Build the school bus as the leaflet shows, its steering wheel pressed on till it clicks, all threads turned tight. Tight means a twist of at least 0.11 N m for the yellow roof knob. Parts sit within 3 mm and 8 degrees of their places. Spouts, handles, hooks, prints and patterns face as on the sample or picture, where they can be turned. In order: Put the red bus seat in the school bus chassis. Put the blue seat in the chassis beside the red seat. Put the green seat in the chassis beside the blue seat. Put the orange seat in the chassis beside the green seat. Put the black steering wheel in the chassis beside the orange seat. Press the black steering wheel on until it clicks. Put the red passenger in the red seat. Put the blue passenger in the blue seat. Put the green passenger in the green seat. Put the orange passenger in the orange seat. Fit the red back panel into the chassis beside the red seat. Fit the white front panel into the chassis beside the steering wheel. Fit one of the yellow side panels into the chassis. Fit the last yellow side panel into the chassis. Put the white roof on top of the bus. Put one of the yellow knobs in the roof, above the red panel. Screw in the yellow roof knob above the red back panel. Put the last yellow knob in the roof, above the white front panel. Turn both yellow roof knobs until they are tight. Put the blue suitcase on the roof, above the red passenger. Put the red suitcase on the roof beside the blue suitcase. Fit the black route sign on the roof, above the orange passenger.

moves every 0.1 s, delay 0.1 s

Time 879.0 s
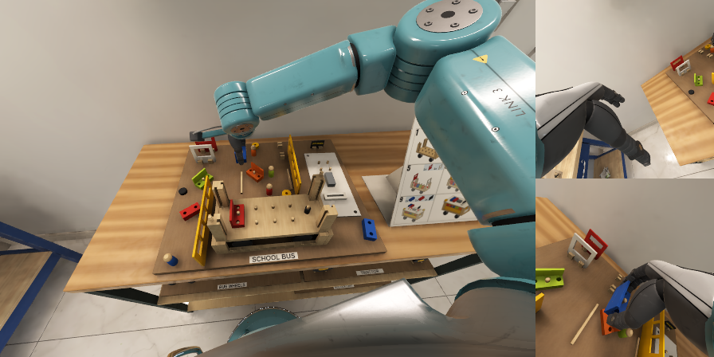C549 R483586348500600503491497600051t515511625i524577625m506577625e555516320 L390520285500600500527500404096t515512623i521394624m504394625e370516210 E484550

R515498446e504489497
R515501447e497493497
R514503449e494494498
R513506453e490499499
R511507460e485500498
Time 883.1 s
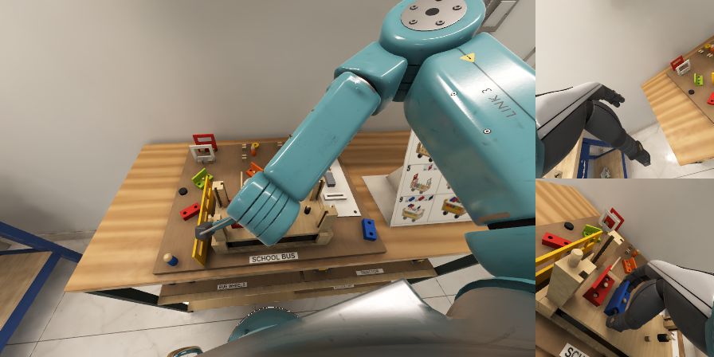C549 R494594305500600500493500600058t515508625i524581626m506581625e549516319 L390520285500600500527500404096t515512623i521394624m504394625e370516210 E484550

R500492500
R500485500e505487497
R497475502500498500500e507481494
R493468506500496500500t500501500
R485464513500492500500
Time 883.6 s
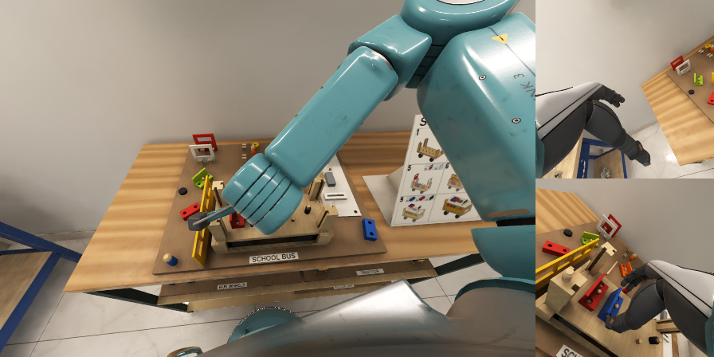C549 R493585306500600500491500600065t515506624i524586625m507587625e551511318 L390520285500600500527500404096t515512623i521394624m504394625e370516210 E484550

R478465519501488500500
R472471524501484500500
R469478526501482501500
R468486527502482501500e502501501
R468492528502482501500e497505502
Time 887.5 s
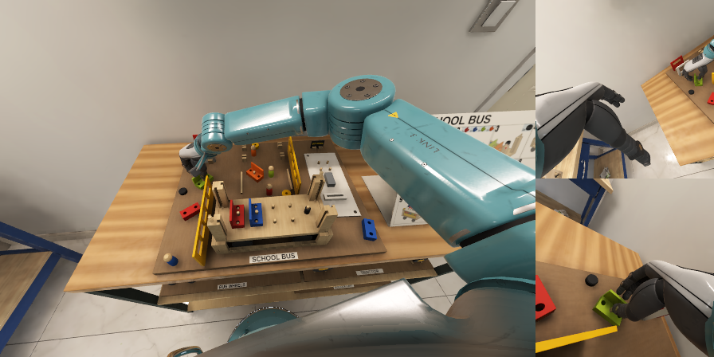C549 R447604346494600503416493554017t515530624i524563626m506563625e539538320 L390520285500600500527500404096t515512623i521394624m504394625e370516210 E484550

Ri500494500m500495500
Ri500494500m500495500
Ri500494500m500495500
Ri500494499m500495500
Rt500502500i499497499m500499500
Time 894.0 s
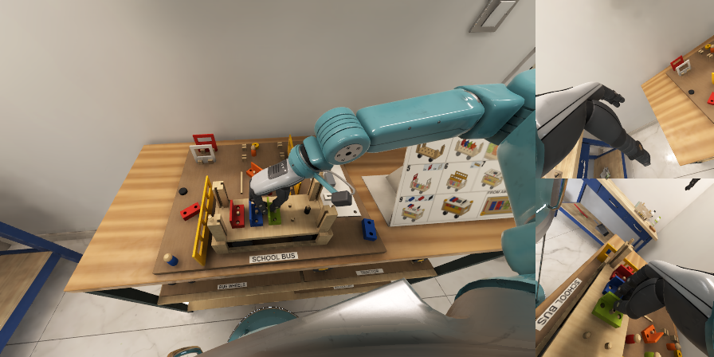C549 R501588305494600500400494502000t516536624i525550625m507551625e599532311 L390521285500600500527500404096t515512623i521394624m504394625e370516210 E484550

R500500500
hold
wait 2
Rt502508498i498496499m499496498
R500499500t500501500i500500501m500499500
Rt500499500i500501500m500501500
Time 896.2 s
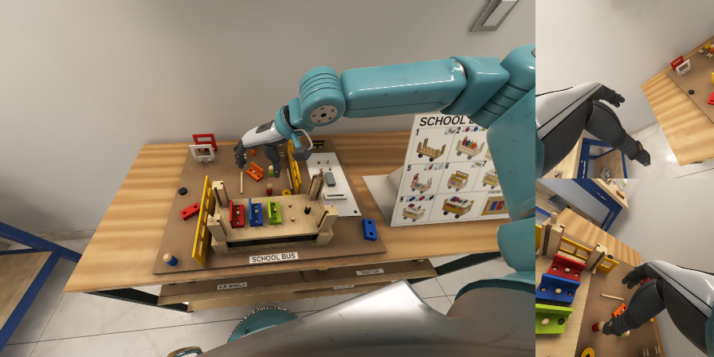C549 R495581331498600501410497543080t515499625i524594625m507594625e592526314 L390520285500600500527500404096t515512623i521394624m504394625e370516210 E484550

R490522540500519499500e479506509
R491528537500517499500
R493531528501513500500
R496532518501508500500
R498527510500504500500
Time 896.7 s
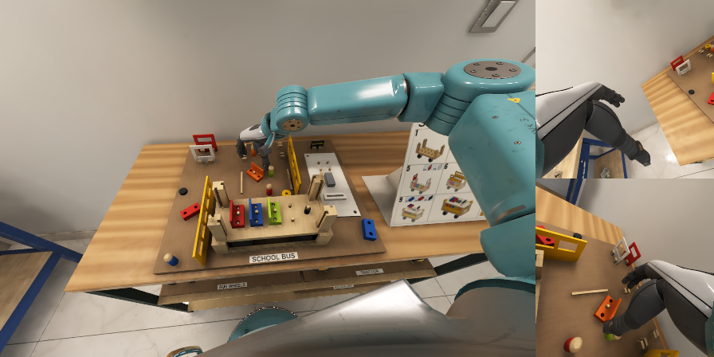C549 R491594350499600501426499567079t515500624i524594625m506594625e581531319 L390521285500600500527500404096t515512623i521394624m504394625e370516210 E484550

R499521504500502500500
R500512501
hold
hold
hold
hold
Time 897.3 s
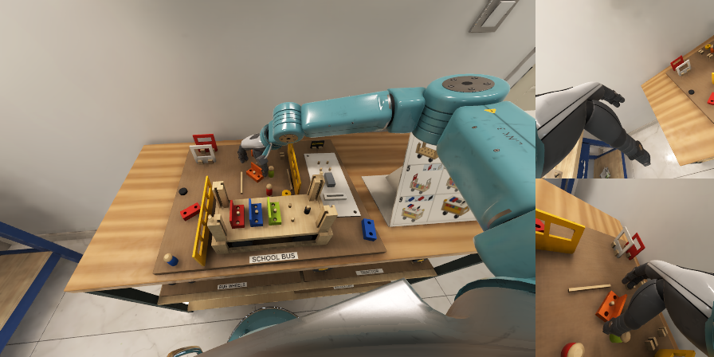C549 R491602352499600501428499569079t515500624i524594625m506594625e579537320 L390521285500600500527500404096t515512623i521394624m504394625e370516210 E484550

R500508500t500505500i500495500m500495500
R500515499
R500517499501501500500t500505500i500495500m500495500
R500515500t500505500i500495500m500495500
R500512500i500494500m500495500e498504501
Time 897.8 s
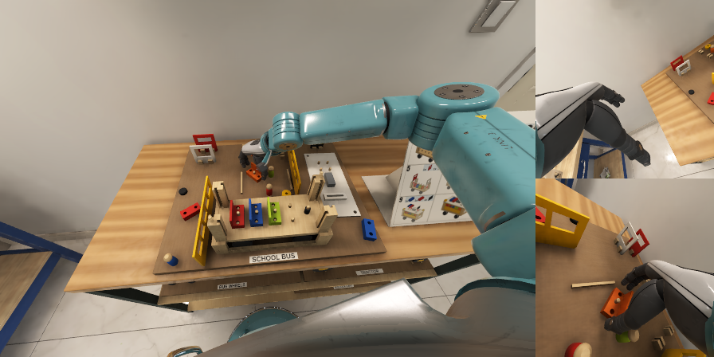C549 R491607351499600501428499570069t515505624i524589625m506589625e578540320 L390521285500600500527500404096t515512623i521394624m504394625e370516210 E484550

R500510500t500504500i500495500m500495500
Rt500504500i500495500m500495500
Rt500504500i500495500m500495500
R500500500t500504500i500495500m500495500
Rt500504500i500495500m500495500
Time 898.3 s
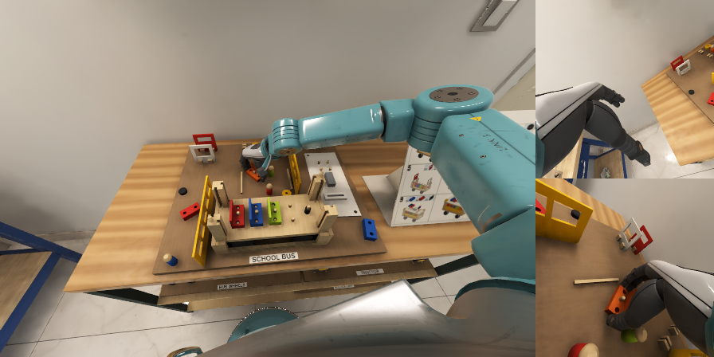C549 R491610351499600502428498570055t515510624i524580625m506581625e578541320 L390520285500600500527500404096t515512623i521394624m504394625e370516210 E484550

Rt500499500i500500501m500495500
Rt500504500i500499500m500499500
Rt501511499i500496499m500497499
Rt501518498i499493499m500494498
Ri499493499
R500495500t501517498i499491499m500491498
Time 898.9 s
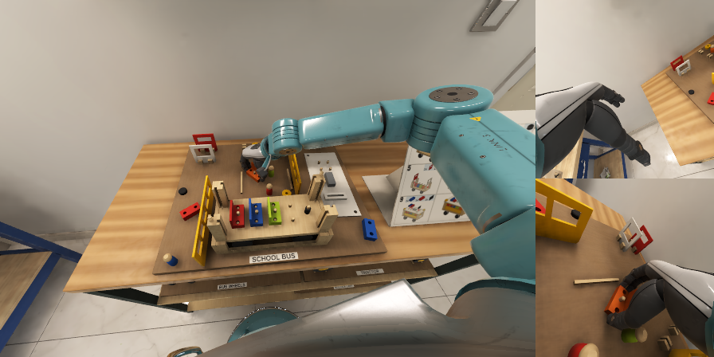C549 R491610351499600502428498570051t515512624i524579625m506579625e578541320 L390520285500600500527500404096t515512623i521394624m504394625e370516210 E484550

R500487500
R501477498500497500500
R503469494500491500500t500517498
R506466489500484500500
R509467485500477500500
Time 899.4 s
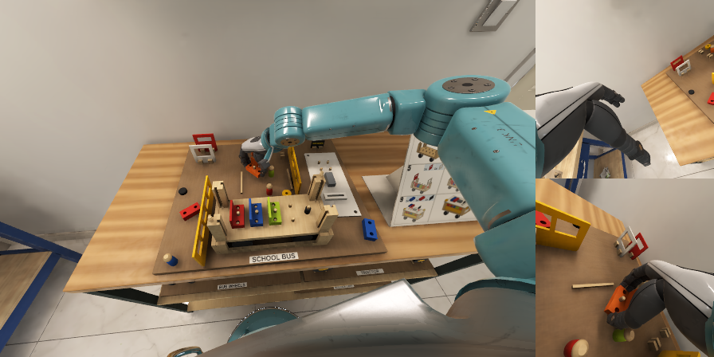C549 R491601350499600502424498565051t515512624i524578625m507578625e580536319 L390520285500600500527500404096t515512623i521394624m504394625e370516210 E484550

R510471482499473500500
R511477482499471500500
R511483482500470500500e514496494
R511486481500470500500e509500496
R510488481500471500500e507503497
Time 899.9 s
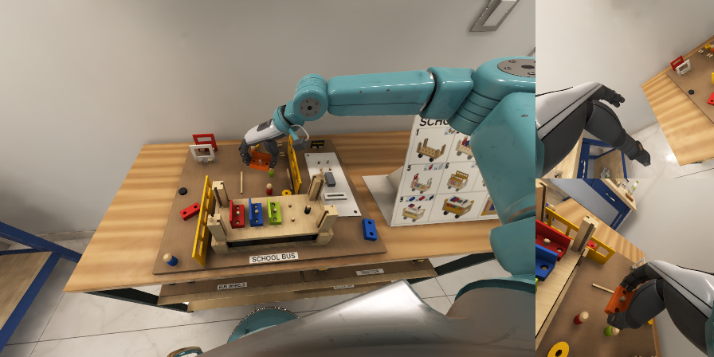C549 R497588341499600501403498523051t515512624i524578625m507578625e589530316 L390520285500600500527500404096t515512623i521394624m504394625e370516210 E484550

R511491481499471500500
R511493482499471500500
R511494482500471500500
R510494481500471499500
R510495481500471499500
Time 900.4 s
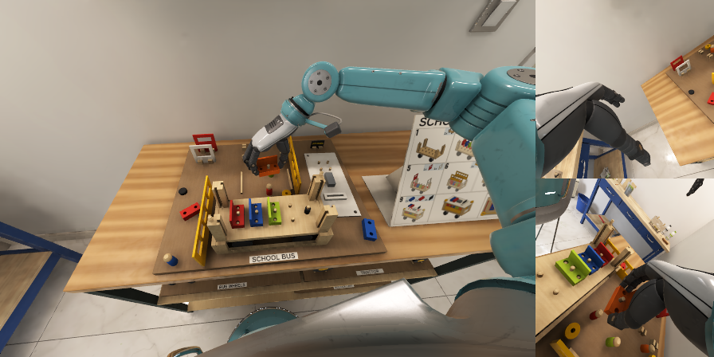C549 R502583331498600500405498470051t515512624i524578625m507578625e591533315 L390520285500600500527500404096t515512623i521394624m504394625e370516210 E484550

R511497481500470500500e493501503
R511498482500471500500e493499503
R511498482500471500500
R510499481500471499500
R510500481500471499500
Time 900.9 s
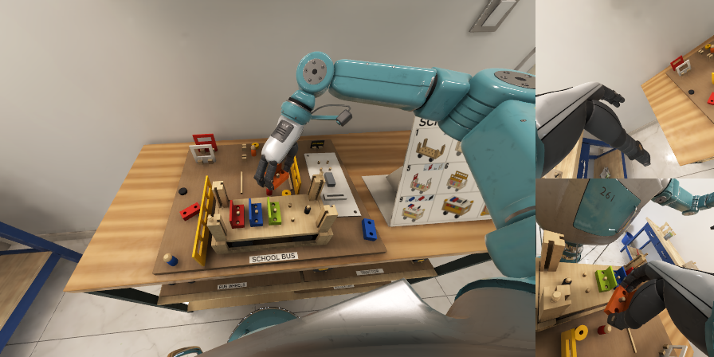C549 R508581321498600499433498425051t515512624i524578625m507578625e588534317 L390520285500600500527500404096t515512623i521394624m504394625e370516210 E484550

R510501481500471500500t502517498
R511503482500471500500e489500504
R511504482500471499500e488499504
R510508482500473499500e490502503
R509513483500475500500e490506503
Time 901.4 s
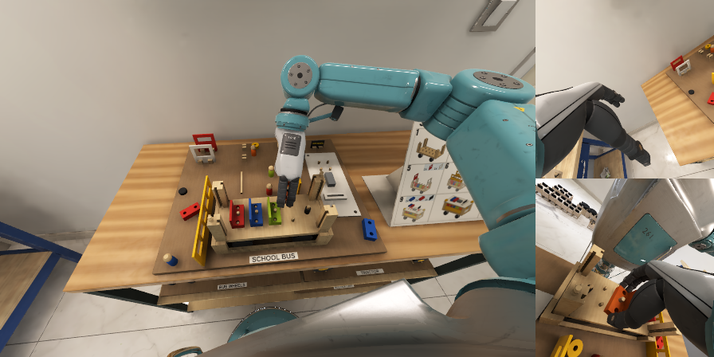C549 R513581311499600499481499402051t515512624i524578625m507578625e582535319 L390520285500600500527500404096t515512623i521394624m504394625e370516210 E484550

R507516488500482500500e493507502
R503517495
R501513499500498500500
R500506500
hold
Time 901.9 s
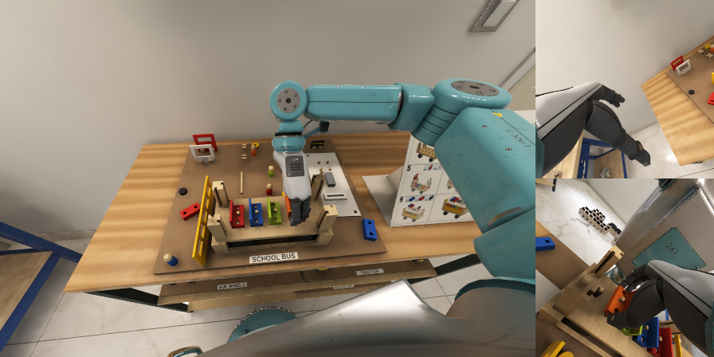C549 R516589306499600498508498400051t515512624i524578625m507578625e580538319 L390520285500600500527500404096t515512623i521394624m504394625e370516210 E484550

hold
R500500500
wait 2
R501501500499499502500
R501502501499499504500
R501504501
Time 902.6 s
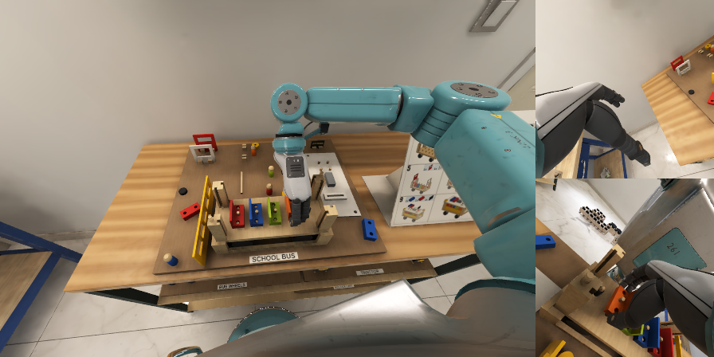C549 R516589306497600498509498400051t515512624i524578625m507578625e580539319 L390520285500600500527500404096t515512623i521394624m504394625e370516210 E484550

R500505500500500502500
R500506500
R500506500
R500507500
R500508500
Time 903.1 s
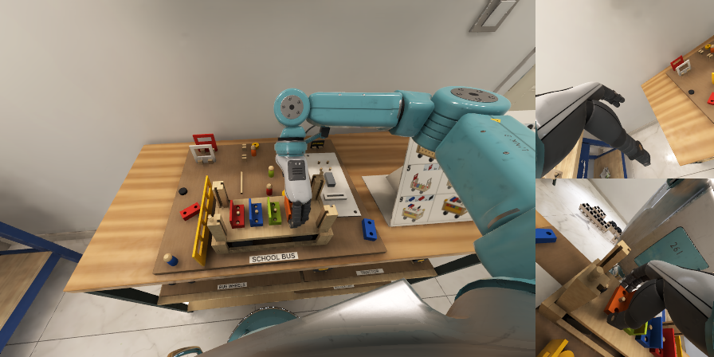C549 R516592306495600498509498400051t515512624i524578625m507578625e581541319 L390520285500600500527500404096t515512623i521394624m504394625e370516210 E484550

R500507500
R500506500
hold
hold
R500501500
R500499500
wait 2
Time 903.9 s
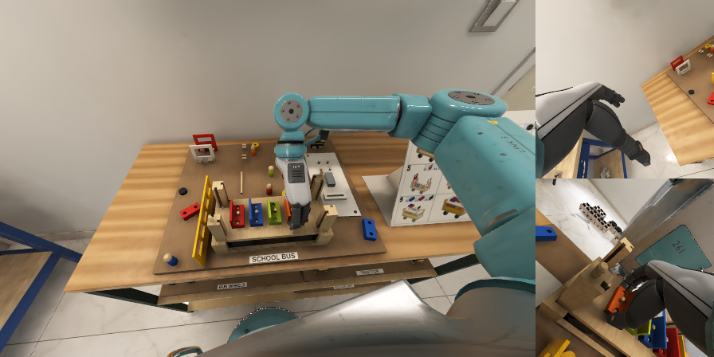C549 R516594306495600498509498400051t515512624i524578625m507578625e581542319 L390520285500600500527500404096t515512623i521394624m504394625e370516210 E484550

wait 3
Lm500501500
Li498500500m500515500
Li496500500m500547485
Li495500500m501555465
Lm502542453
Li498500500m502518464
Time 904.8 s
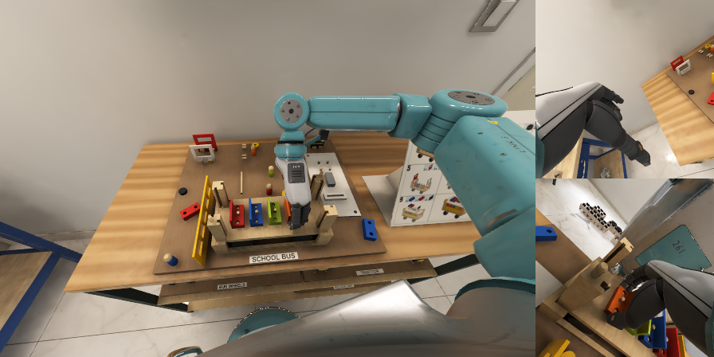C549 R516594306495600498509498400051t515512624i524578625m507578625e581542319 L390520285500600500527500404076t515512623i517395624m505447601e370516210 E484550

hold
hold
hold
Rt500509499i500496499m499496499 L500509500t500495501i500505501
R500499500t499500500i500499500m500499500 L501519501t500489501i500511501
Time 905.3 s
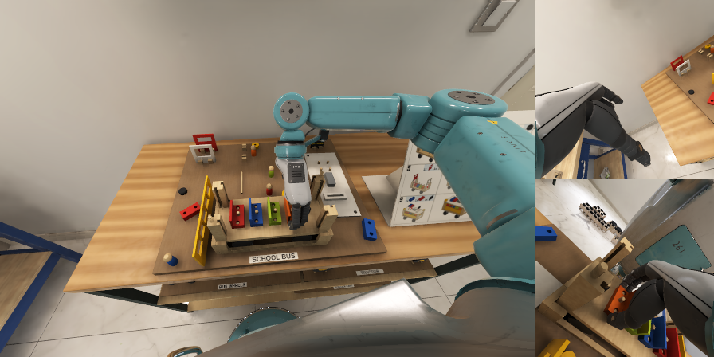C549 R516594306495600498509498400051t515512624i524578625m507578625e581542319 L390521285500600500527500404071t515512623i516395624m506457575e370516210 E484550

Rt500499500i500501500m500501500 L503529504t500487501i500511501
Rt500499500i500502500m500502500 L506535507500501499500t500489499i499512496
Rt500498500i500502500m500502500 L511541513501502498500t500490493i500513487
Rt500498500i500503500m500503500 L516543518501502498500t500488486i500514483
R500499501t500495500i500506500m500506500 L520542523501503498500t500489484i501510487
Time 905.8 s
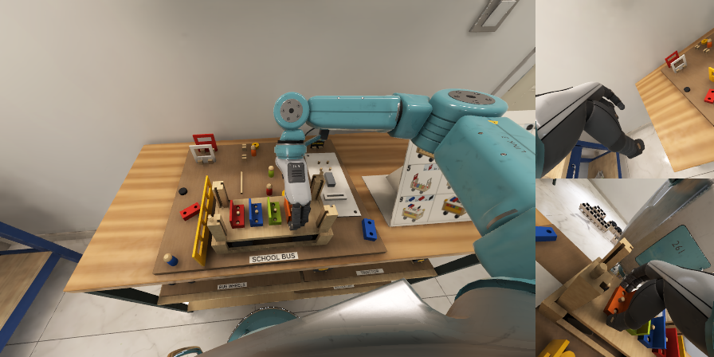C549 R516593306495600498509498400056t515509624i524581625m507581625e581542319 L394538289502600501526500403041t516493621i515417617m506457575e369523208 E484550

R501498501t500497500 L523539527501503497500t501491488i501509494
R500492500i500504500m500504500 L525535530501503497500i500503498
R500485500 L527532531501504497500t500497498i500503500
R502476500500501499500t500501500e502486500 L529530533501504497500t500497500i500501500e503491531
R505468501499504499500e507482498 L529530534501504496500t500496499i501505499m500500499e506491534
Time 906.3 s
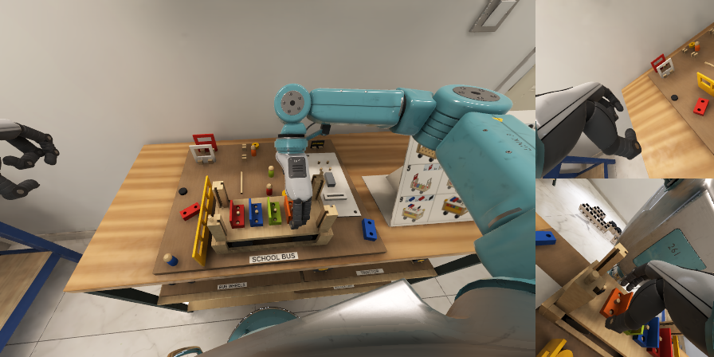C549 R516589306495600498508498400065t515506624i524587625m507587625e582540319 L407558304506600501520500402025t516482606i516427608m506457575e369523217 E484550

R510461504500510500500e515480495 L528529534501504496500t500499500i500501500
R517458506500515500500e525481490 L528530533501504497500t500498499i500503499
R524461508500521499500e533483485 L528531533501503497500t501493499i501507498m500500497
R528467510500525498500 L527532532501503497500t500501500i500499500m500500501
R530475511499527499500 L525535530501503497500t500501501m500500501
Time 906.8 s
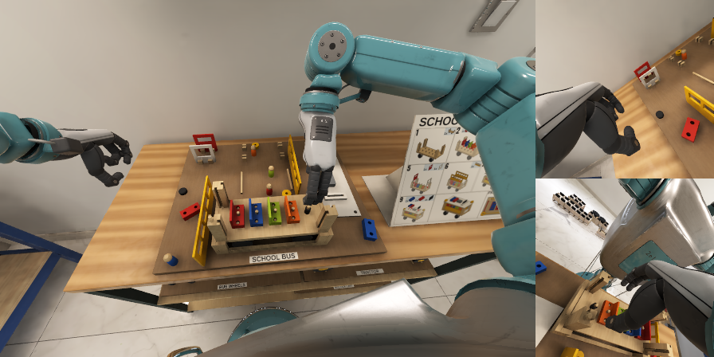C549 R525568309496600499482498402064t515507624i524587625m507587625e592530315 L423574322512599501513499401016t517476605i518433606m506457572e373520238 E484550

R531482510499527499500 L522538528502503497500
R531488510500527498500 L518541523502502498500
R530492511500528498500 L514542518501502498500e510518522
R530495512499528499500 L509539512e509517517
R531499511499527499500 L505534507e507517513
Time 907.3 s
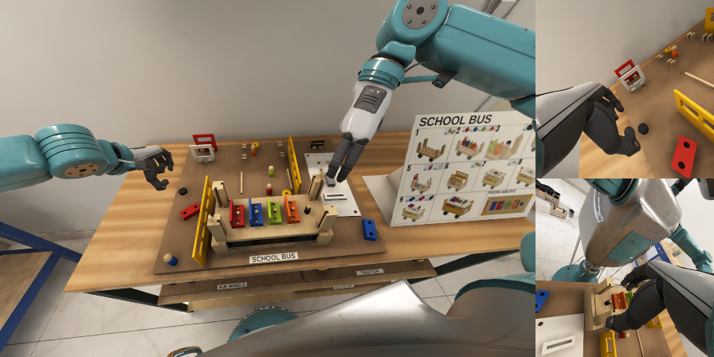C549 R541561315498600500436499423064t515507624i524587625m507587625e611529301 L433596334517599501508499400021t516478607i517429607m506457574e379529254 E484550

R529504510499526498500 L502527504
R525508509499523498500 L500521502
R517510507500516499500 L500511501
R511511504500509500500
R505508502500504500500
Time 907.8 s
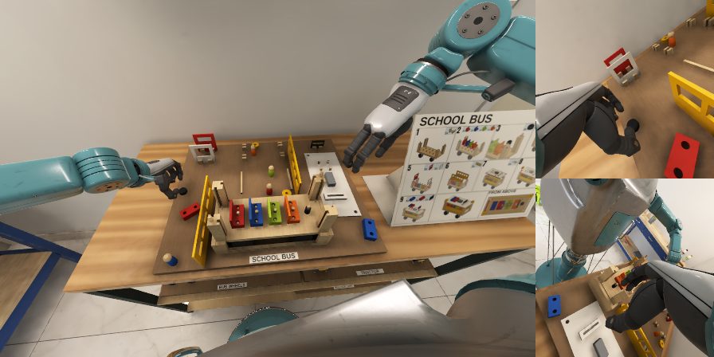C549 R554563319500600499411499454064t515507624i524587625m507587625e623532287 L434606335517599501508500400021t516478607i517429607m506457574e381535258 E484550

hold
hold
hold
hold
L499508501
L499515501
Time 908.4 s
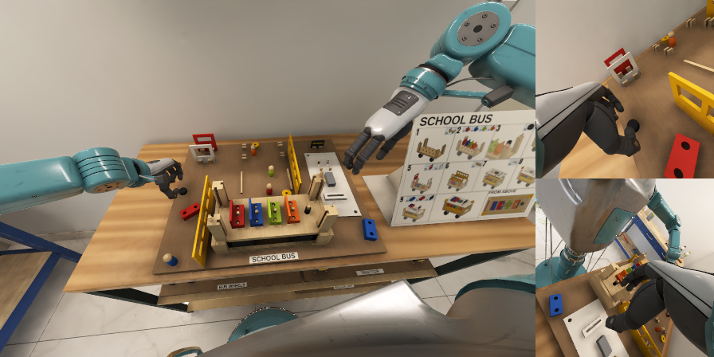C549 R555565319500600499410499456064t515507624i524587625m507587625e624532285 L434606335517599502508500400021t516478607i517429607m506457574e381535258 E484550

L500518501500501500500
L500515501
L500512500
L500509500
hold
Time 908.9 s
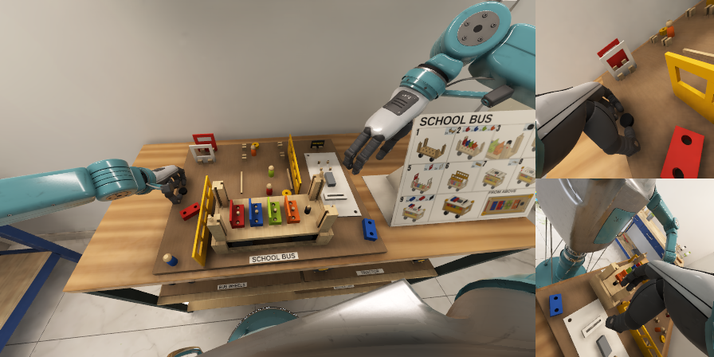C549 R555565319500600499410499455064t515507624i524587625m507587625e624532285 L434614335517599501507500400021t516478607i517429607m506457574e382540259 E484550

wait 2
Lt501495500i500504500
hold
Li501504500
Li501504500
Li500504501
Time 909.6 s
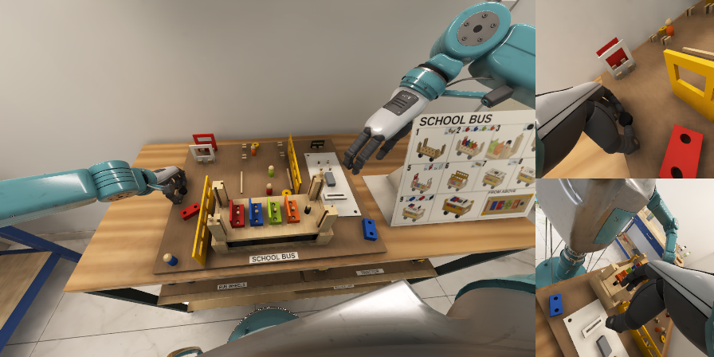C549 R555565319500600499410499455064t515507624i524587625m507587625e624532285 L434615335517599501507500400016t517476606i517432607m506457574e382540259 E484550

Lt500497500i500504500
Lt500496500i500505500
Lt501496500i501505500
Lt500499500i500501500
Lt500497499i500502498m500500498
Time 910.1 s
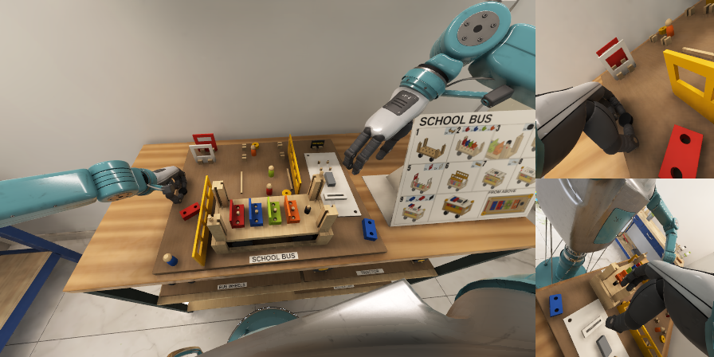C549 R555565319500600499410499455064t515507624i524587625m507587625e624532285 L434615335517599501507500400012t517474607i518437608m506457574e382540259 E484550

Lt500495498i500504497m500500497
Li501505497m500500497
Lt500495498i501507497m500500497
Lm500500497
Lm500500497
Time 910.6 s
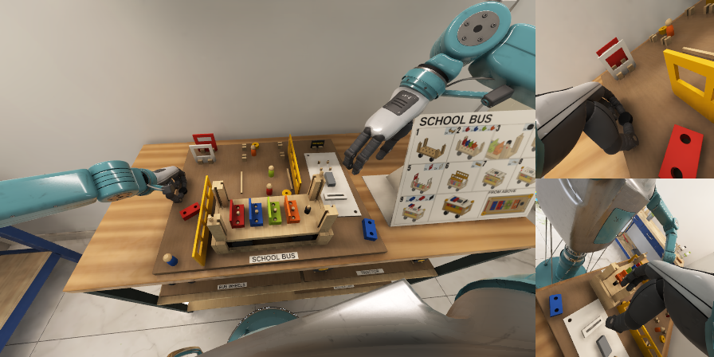C549 R555565319500600499410499455064t515507624i524587625m507587625e624532285 L434615335517599501507500400010t518472606i518437608m506457571e382540259 E484550

Lm500500497
hold
L499500500m500500497
L500492500
L501482500t500497499i501506498m500500497e499487499
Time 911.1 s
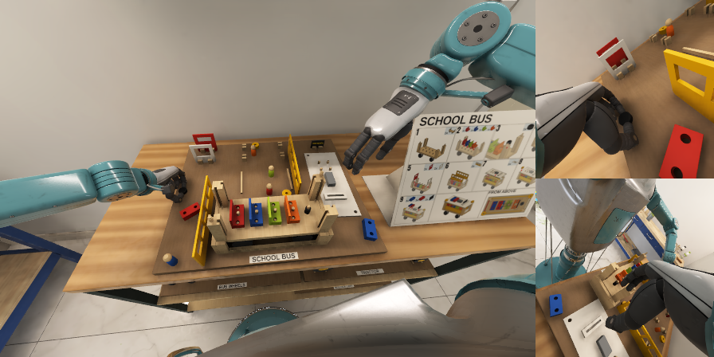C549 R555565319500600499410499455064t515507624i524587625m507587625e624532285 L434614335517599501507500400010t518471606i518436608m506456566e382540259 E484550

L503470500t500499499i501504499m500499498e499480499
L506462498t499499499m500499500e498478497
L514456496m500499502e500477499
L521453494m500500502e503475501
L529455492m500500502e507475505
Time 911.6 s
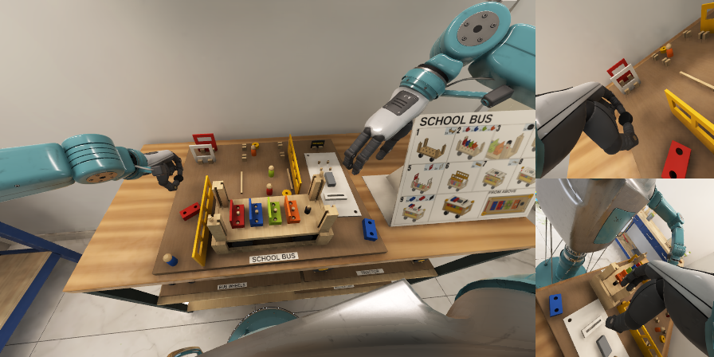C549 R555565319500600499410499455064t515507624i524587625m507587625e624532285 L438596334517599502507500400010t517471606i518436608m506455565e382531258 E484550

L535459490e510478509
L540466488e515481514
L544470487e519481517
L547474486500501500500t500498499i500505498e523479519
L549480485m500500499e527483521
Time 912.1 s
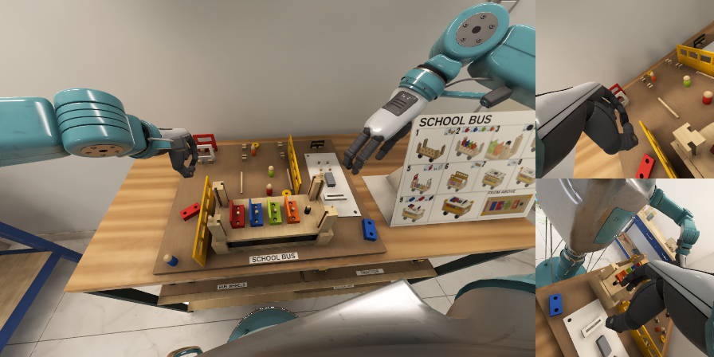C549 R555565319500600499410499455064t515507624i524587625m507587625e624532285 L459577328517599502507500400010t517471606i518437608m506456566e388520264 E484550

L550484486t500497498i501506497m500500498e533484523
L552488485m500500497e535486523
L553492484t500496498i501507497e540488523
L552496485e542492522
L552500485500501500500e544494520
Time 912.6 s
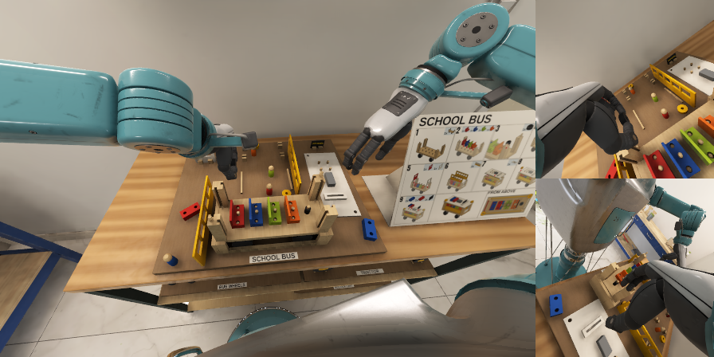C549 R555565319500600499410499455064t515507624i524587625m507587625e624532285 L486570319517599501507500400009t517471606i518437608m506456564e406511275 E484550

L552505485m500499499e548496518
L552509485
L551513485e547512516
L547520486e543532517
L541525488e538545515
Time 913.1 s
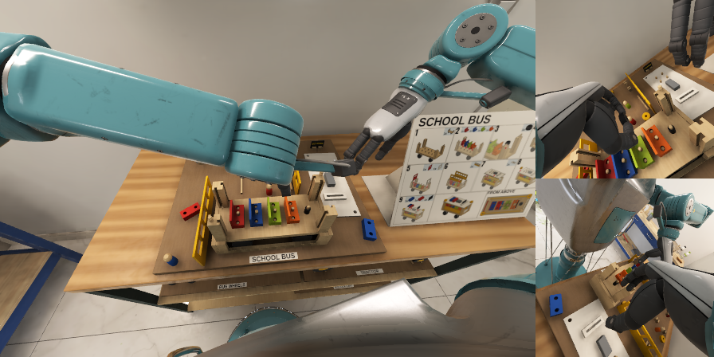C549 R555565319500600499410499455064t515507624i524587625m507587625e624532285 L513575311517599501506500400010t517471606i518437608m506455563e432512285 E484550

L531528491500501499500e528550511
L522527493e520546506
L512525496t500498499i501506498e510538503
L505520499t500500499i501504498e506529500
L502512499m500501502e503517499
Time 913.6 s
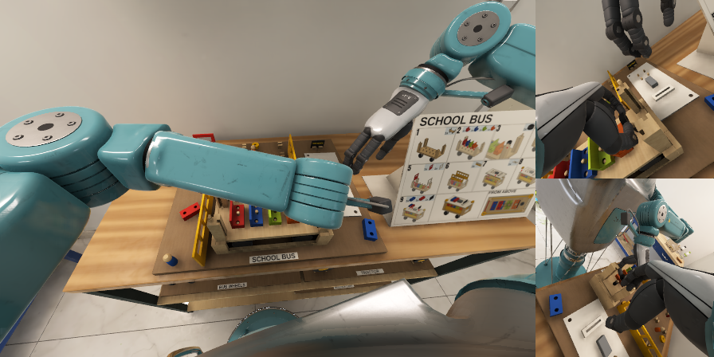C549 R555565319500600499410499455064t515507624i524587625m507587625e624532285 L526588307517598501505500400010t518471607i518437608m506455563e446534290 E484550

Lm500501503e500506500
Lt499499499m500501503
hold
hold
hold
